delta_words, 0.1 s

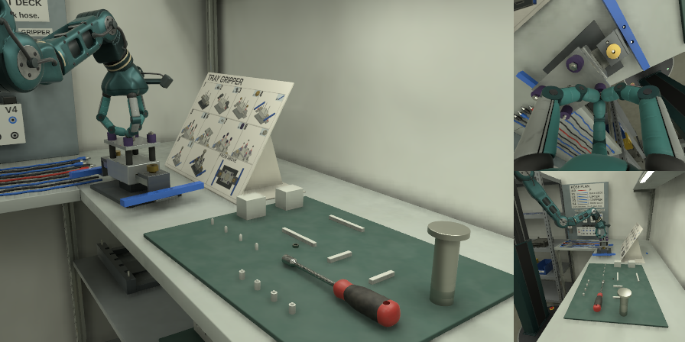R -287 211 1103, 0 100 0, -45 0 -89, 5, tips 0 -9 137, 10 6 137, -10 6 137. Base. Camera 361, 0 26 97, 100 0 0

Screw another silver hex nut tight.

R left 1 down 2 near 1 cw 17 close 5t500502497i494497496m506497496 B500500500
